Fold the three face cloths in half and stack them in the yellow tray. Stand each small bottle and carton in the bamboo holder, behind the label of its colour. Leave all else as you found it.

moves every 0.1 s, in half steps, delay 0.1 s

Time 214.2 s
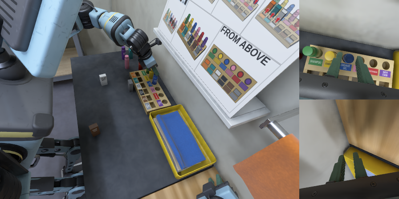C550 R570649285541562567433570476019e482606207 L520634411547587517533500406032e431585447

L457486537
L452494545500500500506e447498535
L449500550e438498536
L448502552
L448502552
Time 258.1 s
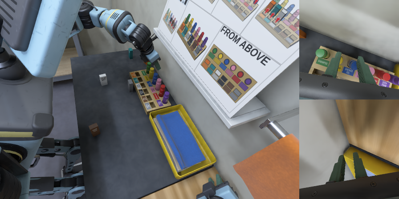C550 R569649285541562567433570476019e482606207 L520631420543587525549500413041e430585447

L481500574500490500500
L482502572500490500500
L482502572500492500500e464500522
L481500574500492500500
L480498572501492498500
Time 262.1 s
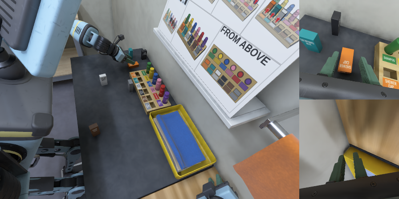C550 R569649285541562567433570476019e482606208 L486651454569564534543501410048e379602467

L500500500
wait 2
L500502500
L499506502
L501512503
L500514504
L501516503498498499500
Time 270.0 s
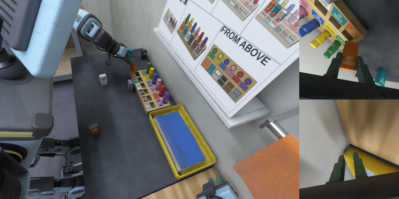C550 R569649285541562567433570476019e482606207 L488639433562574524434534566033e392587465

L515502488520526510500e521500497
L516504486520526510500
L516502486521526509500
L515502488521526509500
L514504490518526509500
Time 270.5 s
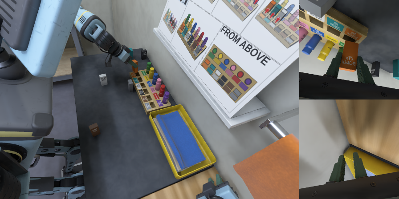C550 R569649285541562567433570476019e482606208 L492640429561576523450514586033e398585463

L513506491515520507500
L512506496509512504500
L508506498506506502500
L504506500
L502504501500502500500
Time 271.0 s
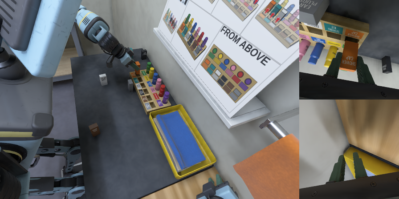C550 R569649285541562567433570476019e482606208 L495641427560576523464500593033e402584462

hold
L500500500
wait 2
L502502501
L503506502
L503510502
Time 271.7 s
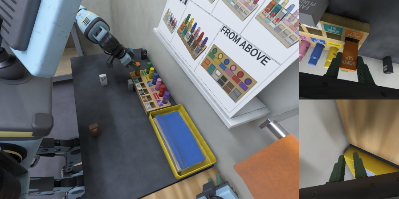C550 R569649285541562567433570476019e482606208 L496642428561576523465500594033e402584462

L502510501
L500510500
L500510500
L500510500
L500500500
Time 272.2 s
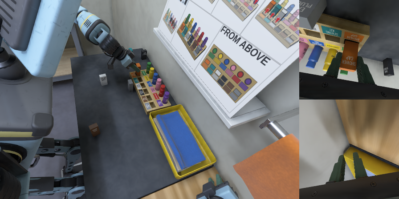C550 R569649285541562567433570476019e482606208 L496644428561576523465500594033e403586462

hold
hold
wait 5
L500498500
L498498499
L497496498
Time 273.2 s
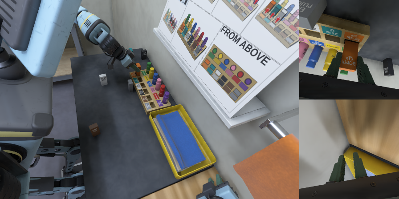C550 R569649285541562567433570476019e482606208 L496644428561576523465500594033e403586462

L497498498
hold
L500502500
L500504500
L500506500
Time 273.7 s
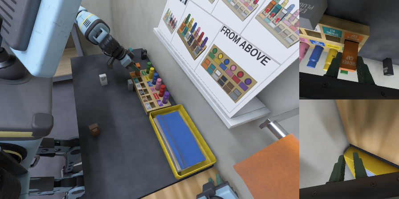C550 R569649285541562567433570476019e482606208 L496644427561576523465500594033e403586462

L500506500
L500506500
L498506499
L498508499
L500510500
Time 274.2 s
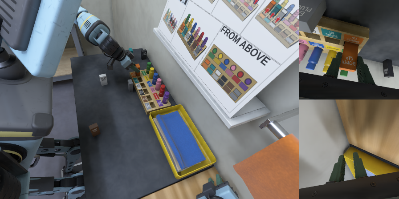C550 R569649285541562567433570476019e482606208 L495645427561576523465500594033e403586462

L500510500
L500510500
L500510500
L500508500
L500508500
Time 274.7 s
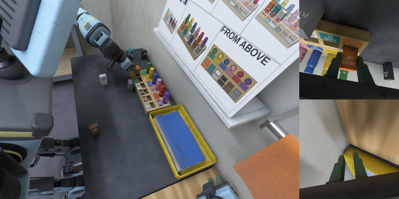C550 R569649285541562567433570476019e482606208 L495648427561576523465500594033e403588462

L500506500
L500504500
L500504500
L500504500
L500504500
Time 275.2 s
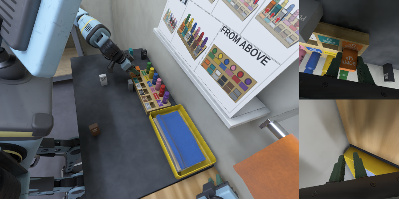C550 R569649285541562567433570476019e482606208 L495650427561576523465500594033e404588462

L501504498
L500504500
L500506500
hold
L500500500
hold
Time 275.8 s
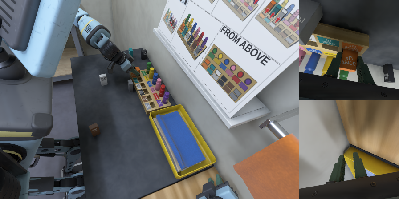C550 R569649285541562567433570476019e482606208 L496650427561576523465500594033e404589462

hold
hold
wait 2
L500502500500500500510
L500502500500500500509
hold
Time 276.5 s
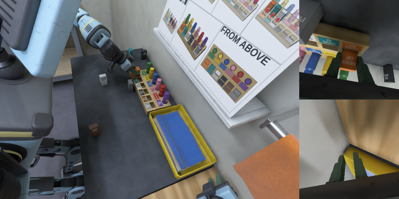C550 R569649285541562567433570476019e482606208 L496650427561576523465500594034e404589462

hold
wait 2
L498496499
L497490498
L492482497
L488478497
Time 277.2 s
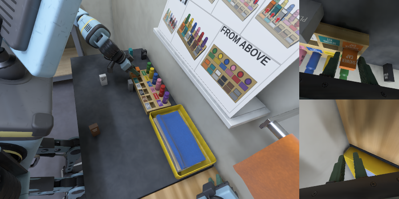C550 R569649285541562567433570476019e482606208 L495649427561576523465500594042e404588462

L486474496499500502500
L488472497499498502500
L489474502496494502500
L489476510492490505500
L490478520487484506500
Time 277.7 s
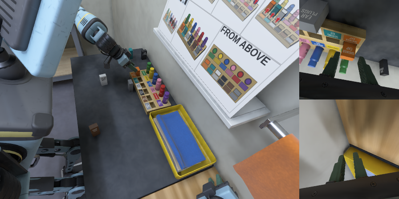C550 R569649285541562567433570476019e482606208 L491642427559578523462502593042e400586463

L490482527484478506500
L489486531483474508500
L490486530482474510500
L492486531479474510500
L491488532480474509500
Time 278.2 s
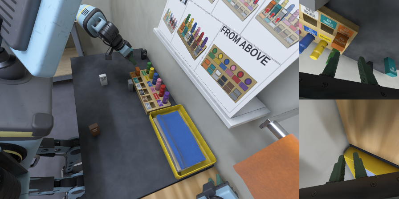C550 R569649285541562567433570476019e482606208 L488637434548585521443513581042e397585463

L491492532482474510500e493494500
L494496532482474510500e496492500
L496498533482474510500
L494502534482474510500
L496504533480472509500
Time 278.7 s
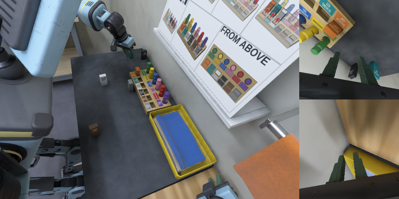C550 R569649285541562567433570476019e482606207 L486636443535592515423520561042e395584464

L496502533480472509500
L494500532482474510500
L494500532482474510500
L496502533480474509500
L497502531480474509500
